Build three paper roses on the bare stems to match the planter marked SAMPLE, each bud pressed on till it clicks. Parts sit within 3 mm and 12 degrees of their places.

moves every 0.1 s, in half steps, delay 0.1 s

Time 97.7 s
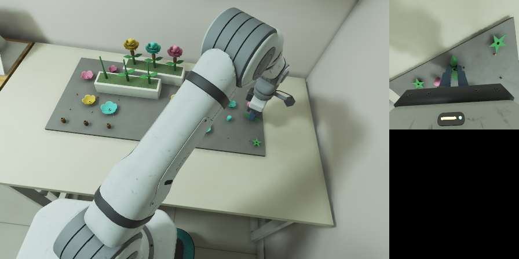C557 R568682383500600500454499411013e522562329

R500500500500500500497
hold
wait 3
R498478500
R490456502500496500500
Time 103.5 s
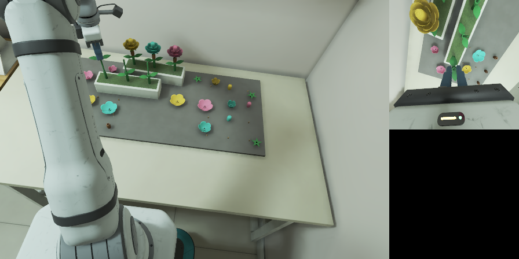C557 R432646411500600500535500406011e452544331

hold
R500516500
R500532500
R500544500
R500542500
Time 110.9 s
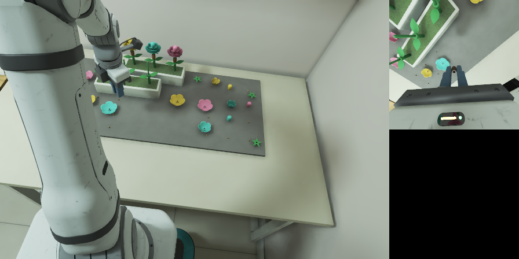C557 R452652382499600500570500428013e462531314

R558440580
R558444582
R555456577
R550470568
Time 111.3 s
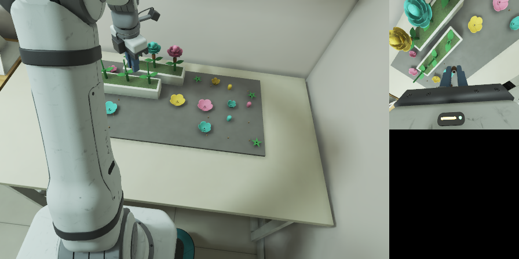C557 R464640398499600499570500428013e467533318

R533496546
R518514525
R505518507
R502506502
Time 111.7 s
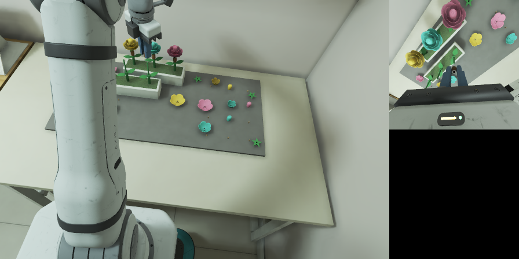C557 R471638408499600499570500428013e470537325

hold
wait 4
R500502500
R500508500
R500512500
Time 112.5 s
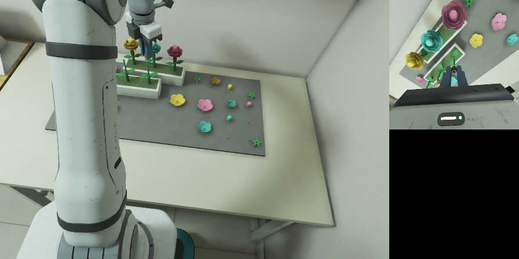C557 R471639408500600500570500428013e470538325

R500512500
R500512498
R500512498
R500512500
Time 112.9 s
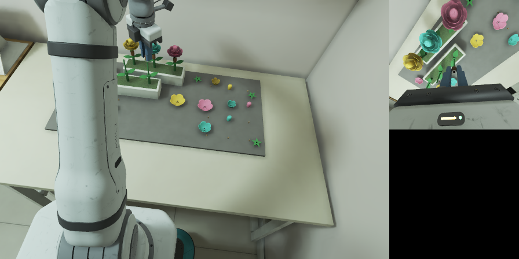C557 R471641408500600500570500428013e470538326

R500512500
R500512500
R500512498
R500512500
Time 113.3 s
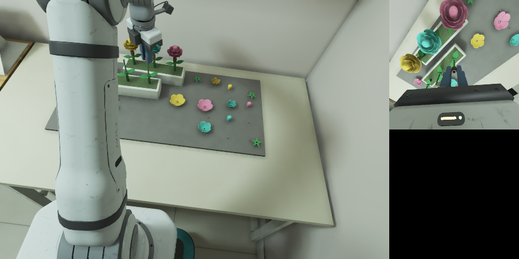C557 R471644408500600500570500428013e470539327

R500510500
hold
hold
hold
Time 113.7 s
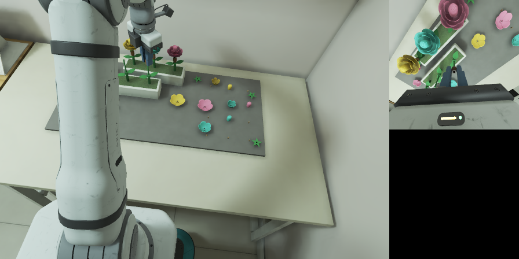C557 R471646408500600500570500428013e470540328

R500518500
R500536500
R500548500
R500544500
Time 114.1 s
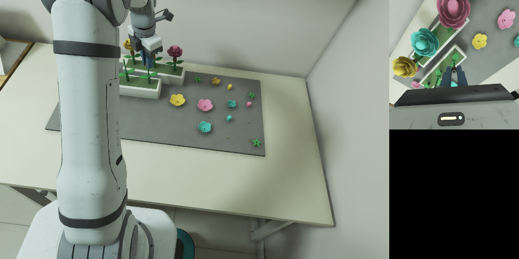C557 R472650408500600500570500428013e470541329

R498534500500500500497
R498526500500500498507
R500514500
R500506500500500500511
